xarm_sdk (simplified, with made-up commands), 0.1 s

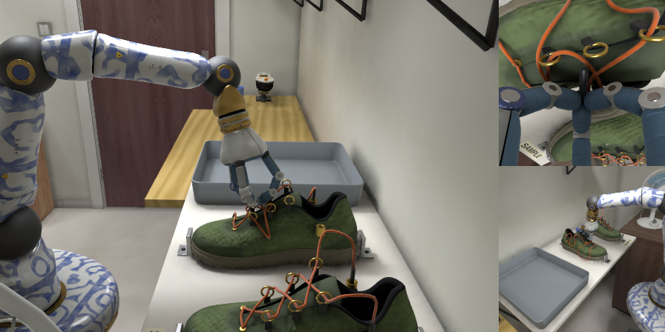R 542 84 1196, 33 -18 -93, 75 -54 37, 4, tips 0 -10 133, 9 6 133, -8 4 132. Base. Camera 642 -643 1567, -15 92 -37, 99 17 1
arm.set_servo_cartesian([541.6, 83.6, 1195.8, 158.0, -2.3, 55.3])
arm.set_gripper_position(21)
arm.move_thumb(0.0, -9.9, 132.7)
arm.move_index(8.6, 6.2, 132.8)
arm.move_middle(-7.8, 4.2, 132.4)
base.move(0.0, 0.0, 0.0)

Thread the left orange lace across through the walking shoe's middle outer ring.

arm.set_servo_cartesian([544.6, 84.2, 1195.0, 158.0, -2.3, 54.8])
arm.set_gripper_position(8)
arm.move_thumb(0.0, -9.0, 132.3)
arm.move_index(7.3, 4.0, 131.4)
arm.move_middle(-7.8, 4.2, 132.5)
base.move(-0.1, 0.1, 0.0)
